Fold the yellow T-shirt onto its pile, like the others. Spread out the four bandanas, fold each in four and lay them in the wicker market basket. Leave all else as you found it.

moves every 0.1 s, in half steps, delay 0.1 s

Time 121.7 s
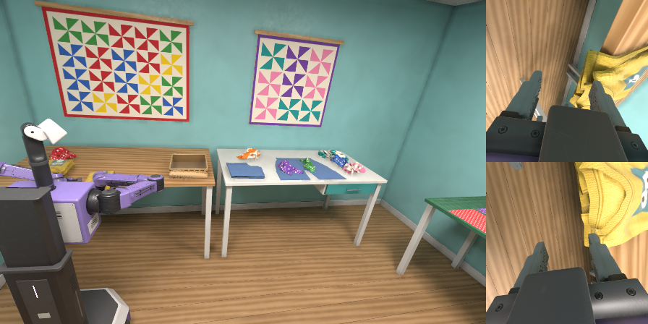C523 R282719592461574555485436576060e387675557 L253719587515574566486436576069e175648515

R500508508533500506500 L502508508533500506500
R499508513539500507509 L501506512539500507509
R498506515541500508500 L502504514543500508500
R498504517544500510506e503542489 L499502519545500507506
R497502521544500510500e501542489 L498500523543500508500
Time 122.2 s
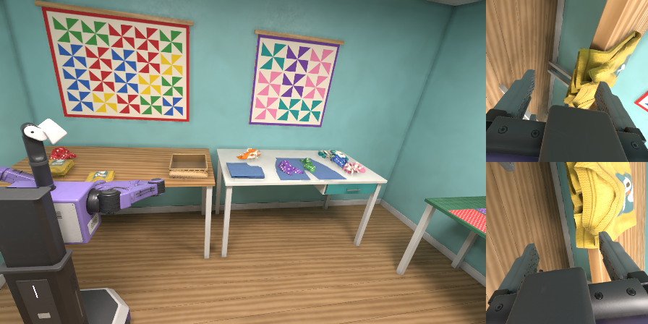C523 R282721595458552574490416553093e388681555 L253721590511552585490416553093e176654519

R495502528541500508500 L497500528541500508500
R493500537533500506500 L494500534533500506500
R484500535522498505500e475460523 L494500541524502504500
R488498542516500504500e451396541 L491498546517500502500
R491496556511500501500e448386540 L489498554
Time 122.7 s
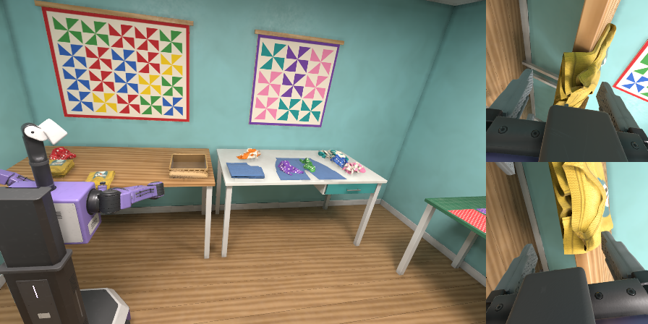C523 R280721601455533583494406534093e387685555 L253721596510533594494406533093e179658523

R494498567e457418525 L486498559504500501500
R493498564e470456514 L488498559
R493498553e478474510 L490496552
R493496539e485484506 L493494539
R495496528e484490504 L495496528
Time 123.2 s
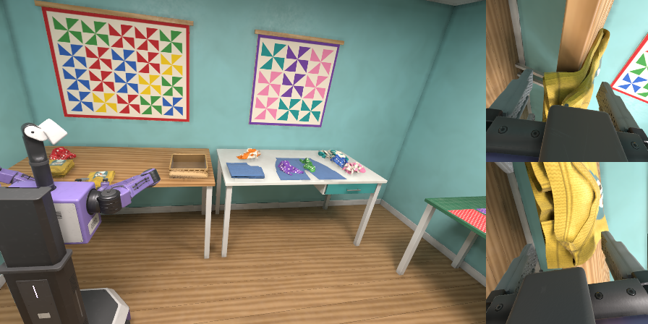C523 R278720615456530585494405530093e377667561 L250720609510530595494405530093e181659526

Re490494502 L498500515
hold
hold
R500500500
hold
R500500500500500500497 L500500500500500500497
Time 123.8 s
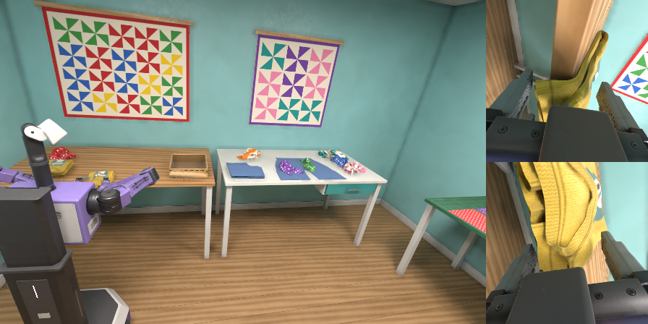C523 R278720617456530584494405530093e377666561 L250720611510530595494405531093e181659526

R501496498 L500498498
R501494496500500500492 L501494496500500500494
R502490493 L500490492
R501488489500500500494 L501488487500500500493
R503484487 L501486487
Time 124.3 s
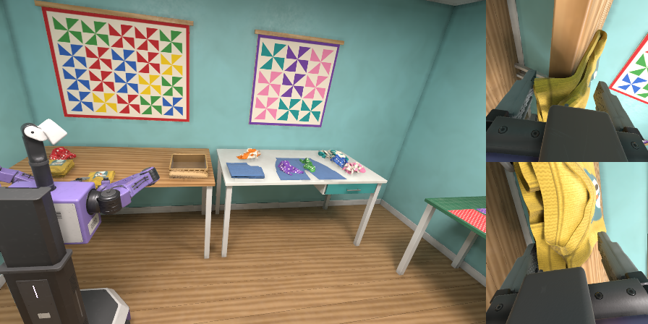C523 R278719616456530584494405531078e377665561 L250719611510530595494405531078e181658525

R503484487500500500489 L503486487502500500490
R503484487 L503486487
R503486487500500500489 L502486485500500500489
R501486487 L502486485
R500486485500500500478 L503486487500500500477
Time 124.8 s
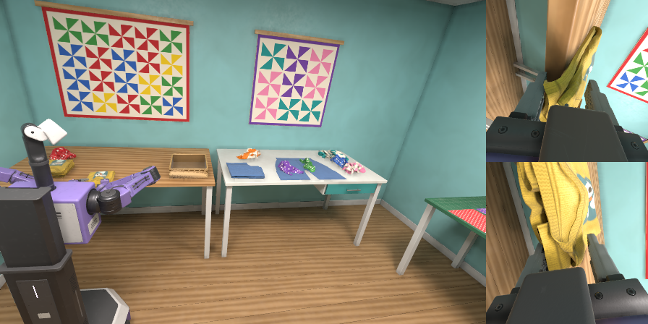C523 R279716613456530584494405531056e379664560 L250716607510530595494405530056e180657524

R501490489 L502490491
R502494493500500500490 L500494494500500500490
R500500500500500502490 L500500498500500500490
R499504502500500502504 L500504502500500500504
hold
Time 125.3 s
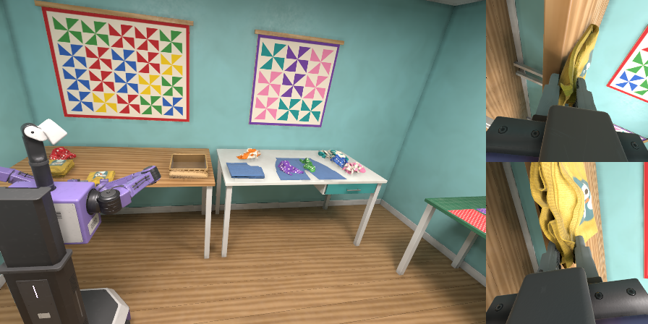C523 R279714612455530584494405530025e379663560 L250714606510530595494405530023e179656523

hold
hold
L500500500
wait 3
R501500498500500498495 L500500500500500500496
R503500495500500498490 L500500500500500500490
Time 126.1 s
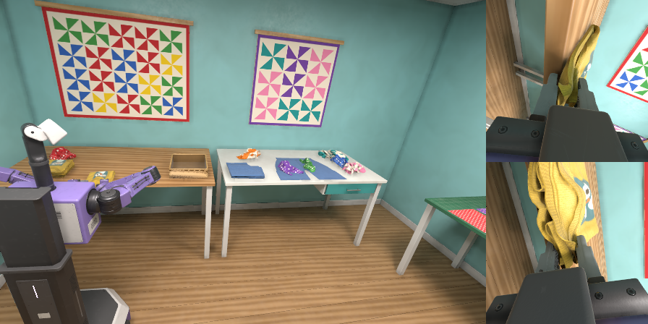C523 R279715612455530584495405530028e379663560 L250715606510530595494405530028e179656523

R502502493 L502502500
R502502493500502500493 L502504500500500500494
R501506496 L501506498
R500506498 L500506498
hold
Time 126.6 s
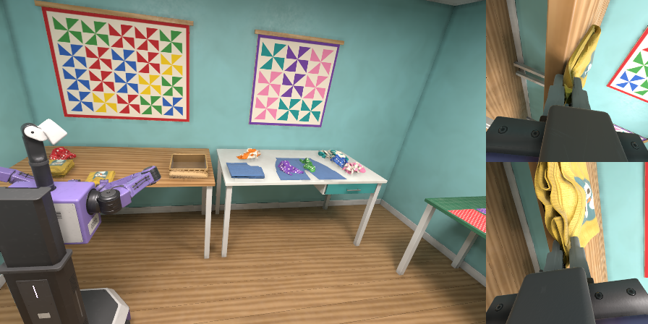C523 R279715611456530585494405531012e379663560 L251715606510529595494405530012e180656524

R500502500
hold
R502500500500500500503
hold
R500500500
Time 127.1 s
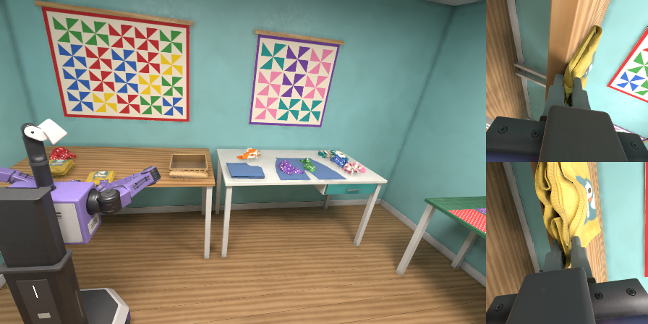C523 R279716611456530585494405531015e379664560 L250716606510529595494405530012e180657524

R500500500500500500497
hold
R500500500
hold
hold
R500500500500500500494 L500500500500500500494
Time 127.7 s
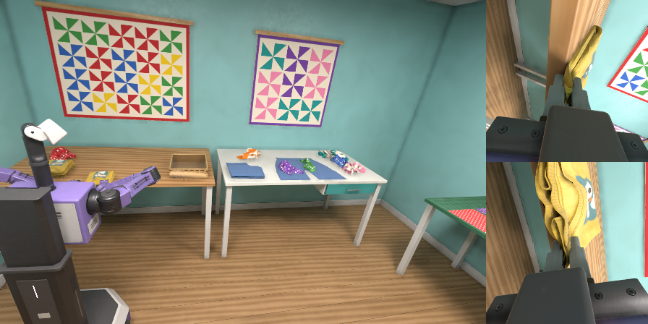C523 R279716611456530585494405530012e379664560 L250716606510529595494405530012e180657524

R500500500500500500494 L500500500500500500494
L500500500500500500495
L500500500498500500495
hold
hold
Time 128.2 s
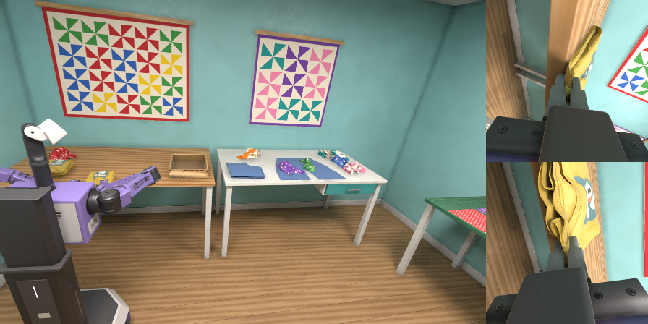C523 R279716611456530585494405530008e379664560 L250716606510530595494405530008e180656524

hold
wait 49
R500492500498500499500 L500492500
R500482502496500499500 L500484500496500501500
R499468502491500498500 L500470502494500500500
R499458504489498499500 L501458504491500498500
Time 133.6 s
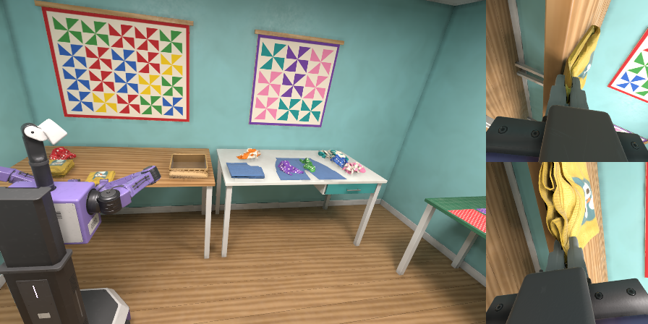C523 R279714611456531584494405532008e379663560 L250714606510531595494405532008e179655523

R498444507487498497500 L500444506489500497500
R498436509485498498500 L498436509485500498500
R499432511481500497500 L497430511481500497500
R497432513476500496500e502436483 L497430511476500496500
R498432515474500494500e498438482 L497430513474500496500
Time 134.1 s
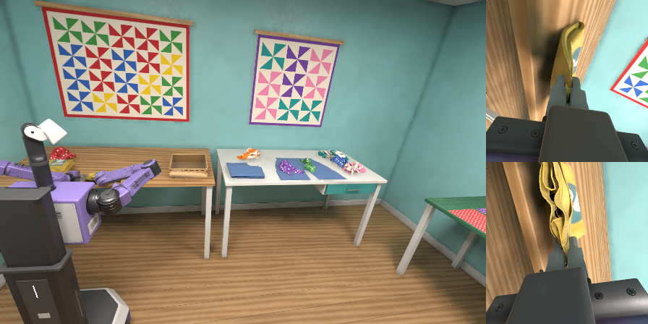C523 R279700613457543579491411544008e381649557 L250700608511543590492410543008e178645518

R496432517474500494500e496440483 L498432515474500494500
R496432517474500494500e491444482 L498434517474500494500e509458485
R496432517474500494500e487448483 L498434517472500495500e512462489
R496432516472500495500e484454486 L498434515472500495500
R496432516472500495500e482462488 L499432513472500495500
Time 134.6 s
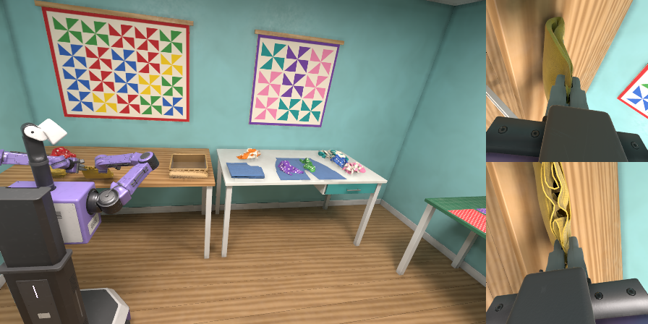C523 R278685617459560569487422561008e379637553 L249685612512559580489421560008e180635514

R497430513474500496500e479468491 L499432511474500494500
R499432511474500496500e478474493 L499430511474500494500
R498430509474502496500e476480496 L498430509474500494500
R498430507474500496500e471482499 L500430508474500494500
R498428507476500496500e468484502 L500430506476500496500
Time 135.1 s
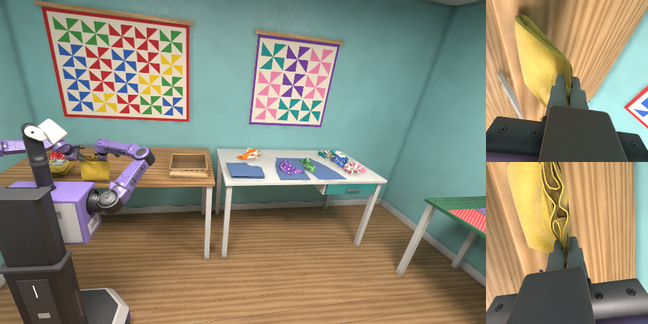C523 R277671619461572557486434574008e375632552 L249671614515572568486434573008e184630514

R498430507476500496500e463484501 L500430506476500496500
R499438504478500495500e461486502 L499436504479500497500
R499448502483500496500 L501446504483500496500
R499458502487500497500 L500458502487500497500
R499468502489500499500 L500470502489500499500
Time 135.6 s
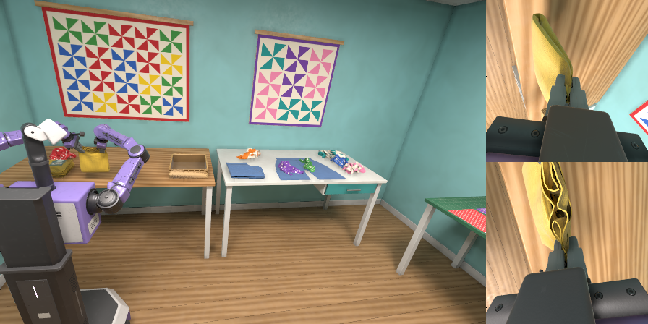C523 R277657621463582544484447583008e368629552 L249657615517581556484447583008e191625517

R500482500 L500482500
L500492500498500499500
hold
hold
R500498500
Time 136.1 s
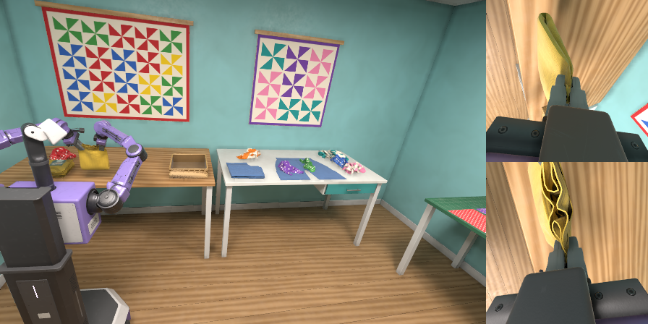C523 R277654621464583541483450585008e365628552 L249654616518583553484449585008e193624518

hold
L502500500
hold
hold
hold
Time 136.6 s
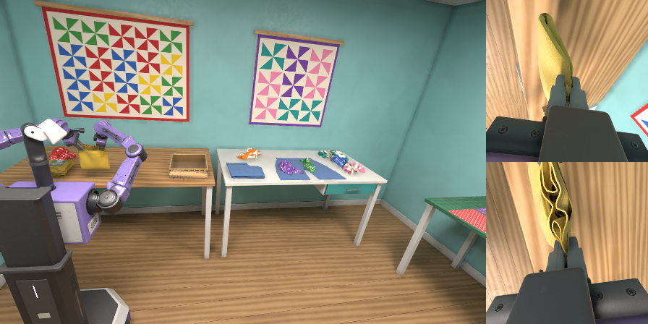C523 R277654621464583542483450585008e365628552 L249654616518583553484449585008e193624518

hold
hold
hold
hold
hold
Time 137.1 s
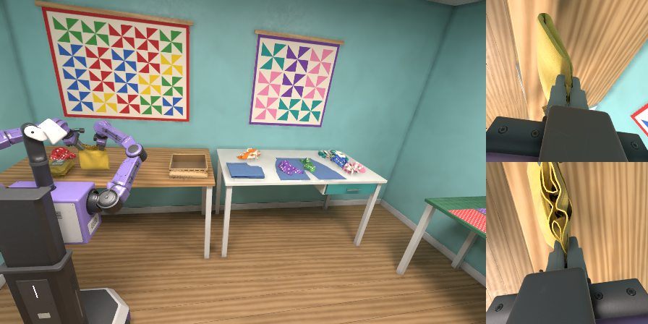C523 R277654621464583542483450585008e365628552 L249654616518583553484449585008e193624518

hold
hold
hold
hold
hold
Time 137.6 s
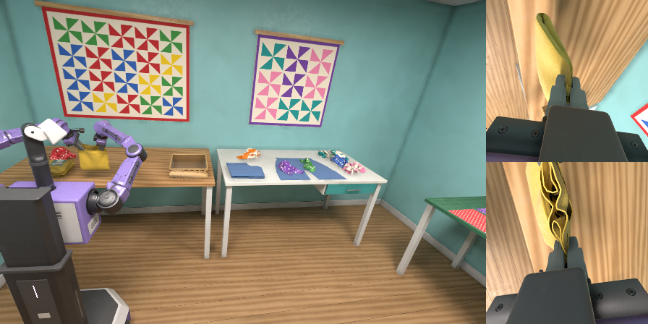C523 R277654621464583542483450585008e365628552 L249654616518583553484449585008e193624518

hold
hold
hold
hold
hold
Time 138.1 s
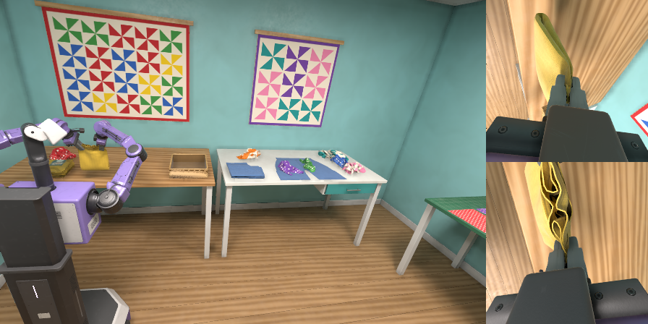C523 R277654621464583542483450585008e365628552 L249654616518583553484449585008e193624518

hold
hold
hold
hold
hold
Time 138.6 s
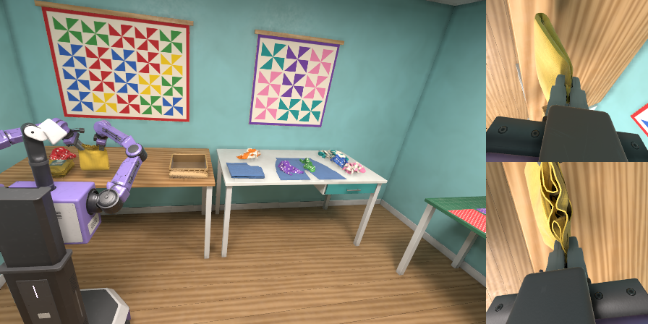C523 R277654621464583542483450585008e365628552 L249654616518583553484449585008e193624518

B500500506
B500500515
B500500528
R496500499 L496500499 B500500539
L495500497 B500500550
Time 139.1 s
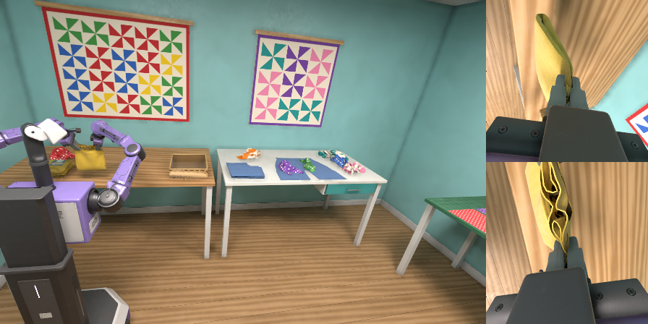C523 R269654620461583540479450584008e361628555 L242654613515583554480449584008e191624514

R496500499 L495500497 B500500558
R498500499 B500500566
L498498499 B500500573
B500500578
B500500581
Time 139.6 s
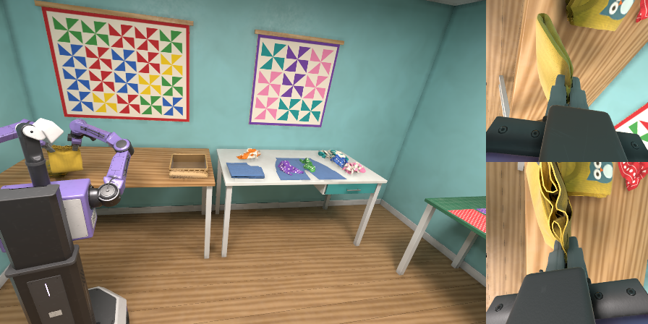C523 R234654609453583530460450577008e340628567 L209654596503583556461450577008e183624490

R500498498 B500500583
R500498498 B500500584
B500500582
B500500579
B500500574
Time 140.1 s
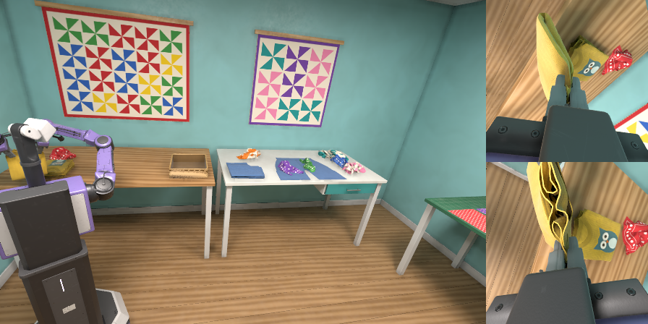C523 R195654585447583515440450562007e309628575 L174654565486583554440450562008e181624456

B500500568
B500500559
R502500501 B500500550
B500500541
R503500503 L503500503 B500500530
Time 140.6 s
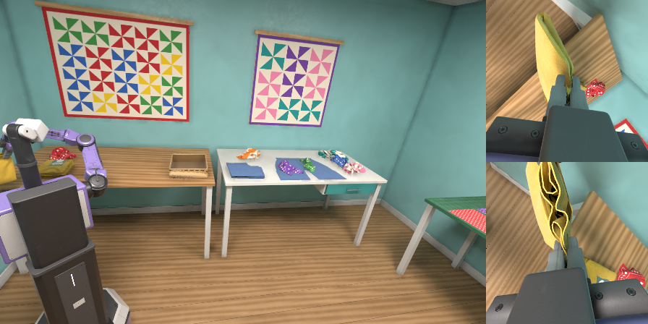C523 R171654560445583503427450548007e283628575 L156654536475583550428450548008e186624430

B500500519
B501500506
R503500503 L503498503 B507500493
R503500503 B518500479
R500502506 L500502506 B531499465
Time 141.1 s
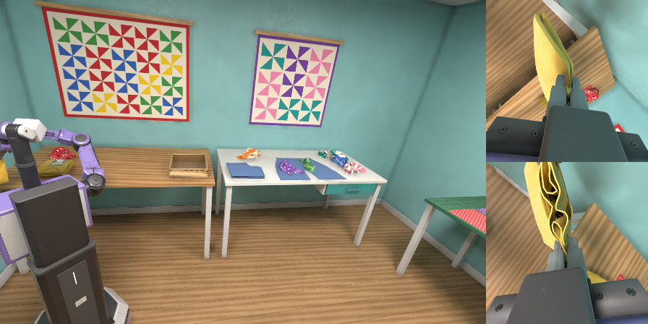C523 R168654558445583502427450546007e277628577 L153654534473583549427449546008e185624428

R496504509 B543498453
L496506509 B553497442
R500502506 B560496436
R503500503 B565496430
R503500503 L503500503 B568496428
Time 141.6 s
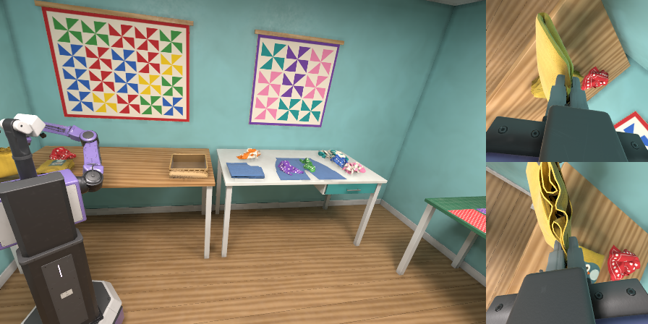C523 R168654596446583512436450559007e279628591 L148654575483583553437450559008e164624459

B568495428
B565496429
B560496436
B552497444
B543498453
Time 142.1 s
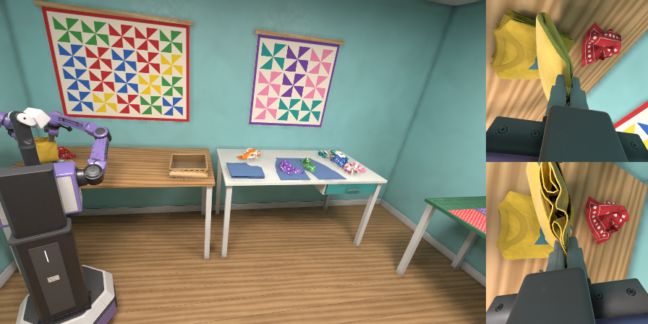C523 R179655646451584524452451573007e285628613 L155655631497583555453450573008e141624514

L500496494 B531498467
R500496494 B519499480
R500496492
R498496490 L498494490
hold
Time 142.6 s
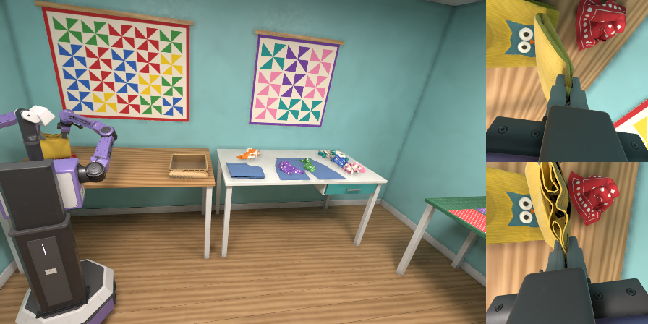C523 R185655662453584528459451576007e290628622 L160655649501583555459450576008e136624539

R500498498
hold
hold
hold
L501498498
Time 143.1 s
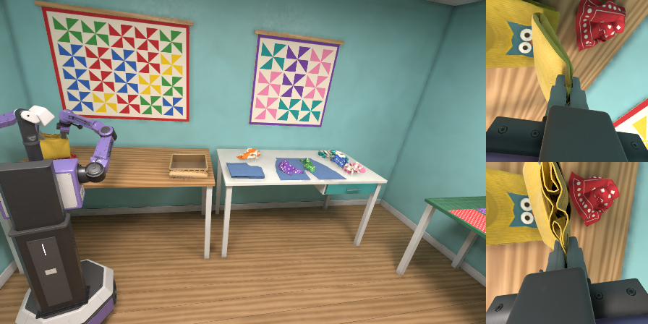C523 R185654662453583529459450576007e289628622 L160654649501583556459450576008e136624539

hold
hold
hold
hold
hold
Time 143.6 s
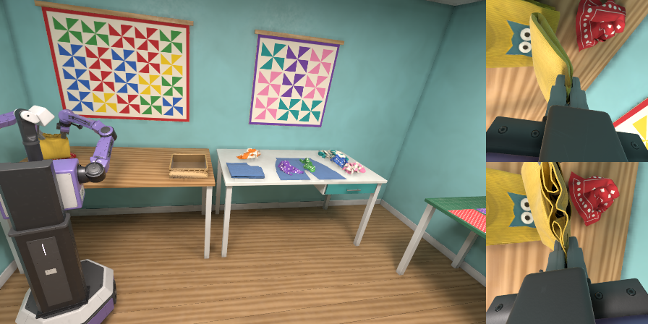C523 R185654662453583529459450576007e289628622 L160654648501583556459450576008e136624539

hold
hold
hold
hold
hold
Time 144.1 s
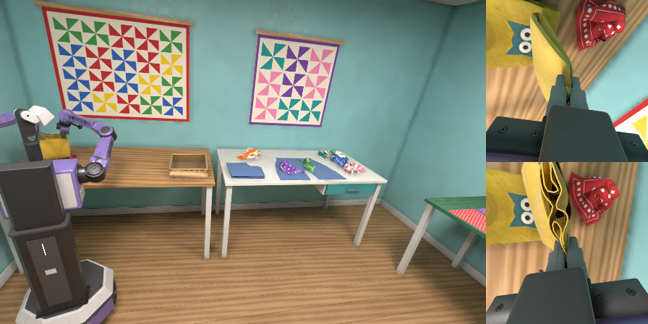C523 R185654662453583529459450576007e289628622 L160654648501583556459450576008e136624539

hold
hold
hold
hold
hold
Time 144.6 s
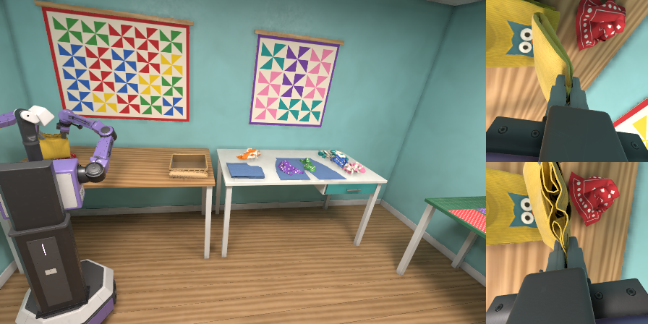C523 R185654662453583529459450576007e289628622 L160654648501583556459450576008e136624539

R499500502500502500500 L497500505500502500500
R495500505502504501500 L493500512502504501500
R490500511502506501500 L487500522502506501500
R487500516504510501500 L480500528504510501500
R485502520505514503500 L474502536504512501500
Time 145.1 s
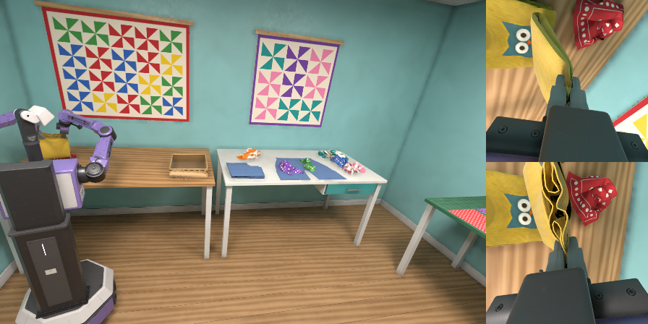C523 R184654663453583531461449577007e289627622 L159654651502582556461449577008e136625540

R481504523507516502500 L470504543507516502500
R479508524509522504500 L470510545509522504500
R481516521512526505500 L474516544512526505500
R487526516516524506500 L481526530514522507500
R493536506516518506500 L489536515516516506500
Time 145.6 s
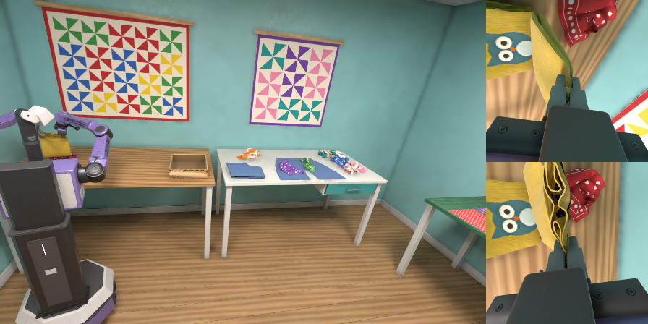C523 R180656668457579543474444578007e284626620 L153656660509579560474443578008e135630545

R500538500514510505500e511500501 L499538502514510505500
R503538495509504504500 L503538495511506503500
R503530495507500502500 L502530493
R502524493504500501500 L502522493504500501500
L500512494
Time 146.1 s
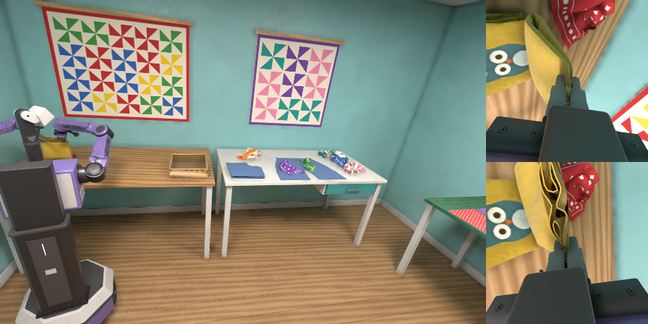C523 R180664668457574552480436574007e285626620 L152664661511574566480436574008e130635543

hold
R502500500
hold
hold
hold
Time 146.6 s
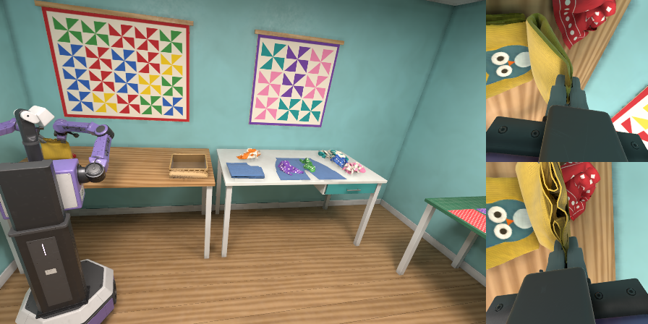C523 R180665667457574552480436574007e286625620 L152665660511574567480436574008e129636542

hold
B499500500
B491500501
B477500503
B462500503
B454501498
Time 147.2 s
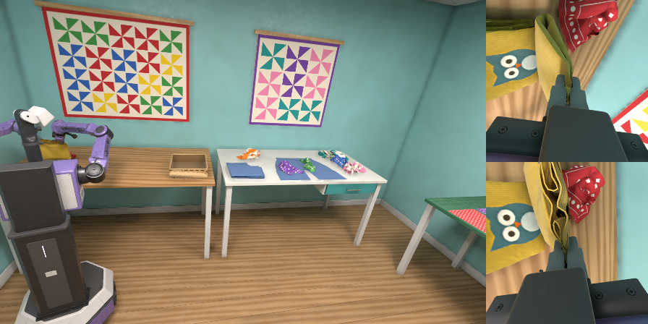C523 R179667662456574551478436574007e285626617 L151667654509574566478436574008e131636536

B456501498
L504498501 B469501498
R496506507500500500500 B487501497
hold
hold
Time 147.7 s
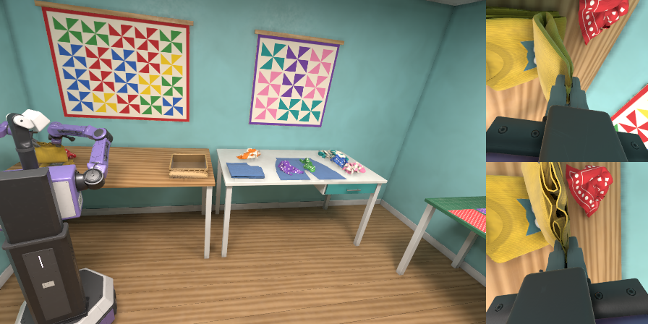C523 R187665646456573552479435573007e293625601 L159665638509573567479435573008e139636519

hold
R502494493
hold
hold
hold
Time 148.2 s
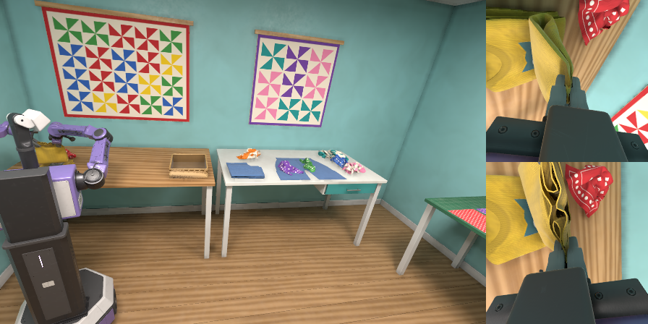C523 R186665647456573552479436573007e293625602 L159665639509574567478436573008e139636520

hold
hold
hold
hold
B500500500
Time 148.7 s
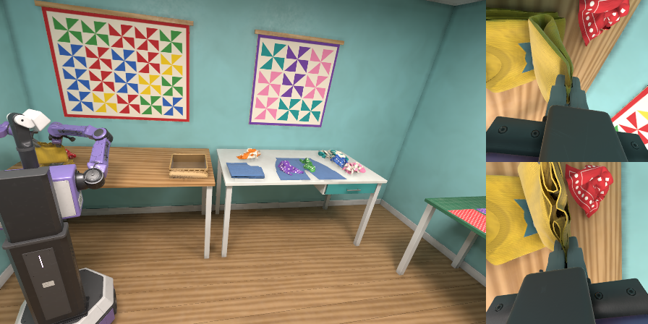C523 R186665647456573552479436573007e293625602 L158665639509574567478436574008e138636520

hold
R501502498502500501500 L501502498502500501500
R500508494504500501500 L501508496504502501500
R501518489507502502500 L502518491507502502500
R503524487511502503500 L501526487511502503500
